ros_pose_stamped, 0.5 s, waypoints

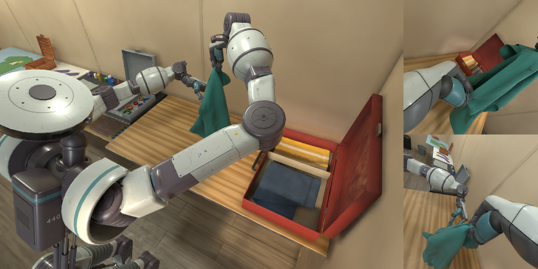R 804 -153 520, -1 0 -100, 57 82 0, 0, tips 21 51 151, 25 71 154, 5 65 152. L 809 -67 310, -74 -59 -32, -67 67 31, 0, tips 12 -58 149, 28 -63 153, 4 -73 155. Base. Camera -77 -621 1006, 62 41 -67, 51 -86 -4
right_pose: {position: {x: 0.8037, y: -0.1529, z: 0.5198}, orientation: {x: -0.301, y: -0.954, z: -0.001, w: 0.003}}
right_gripper: {position: 0.0000}
right_thumb: {thumb_x: 0.0206, thumb_y: 0.0508, thumb_z: 0.1513}
right_index: {index_x: 0.0253, index_y: 0.0707, index_z: 0.1542}
right_middle: {middle_x: 0.0050, middle_y: 0.0645, middle_z: 0.1521}
left_pose: {position: {x: 0.8088, y: -0.0665, z: 0.3102}, orientation: {x: 0.391, y: -0.711, z: 0.102, w: 0.576}}
left_gripper: {position: 0.0000}
left_thumb: {thumb_x: 0.0117, thumb_y: -0.0582, thumb_z: 0.1487}
left_index: {index_x: 0.0278, index_y: -0.0634, index_z: 0.1530}
left_middle: {middle_x: 0.0042, middle_y: -0.0726, middle_z: 0.1550}
base: {forward: 0.0000, left: 0.0000, turn_left: 0.000}

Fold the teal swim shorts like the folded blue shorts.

right_pose: {position: {x: 0.8031, y: -0.1529, z: 0.5208}, orientation: {x: -0.300, y: -0.954, z: -0.001, w: 0.004}}
right_thumb: {thumb_x: 0.0263, thumb_y: 0.0813, thumb_z: 0.1370}
right_index: {index_x: 0.0290, index_y: 0.0466, index_z: 0.1438}
right_middle: {middle_x: 0.0062, middle_y: 0.0567, middle_z: 0.1482}
left_pose: {position: {x: 0.8081, y: -0.0430, z: 0.3503}, orientation: {x: 0.416, y: -0.736, z: 0.123, w: 0.520}}
left_thumb: {thumb_x: 0.0249, thumb_y: -0.0839, thumb_z: 0.1369}
left_index: {index_x: 0.0290, index_y: -0.0449, index_z: 0.1437}
left_middle: {middle_x: 0.0060, middle_y: -0.0588, middle_z: 0.1487}
base: {forward: 0.0000, left: -0.0001, turn_left: 0.000}
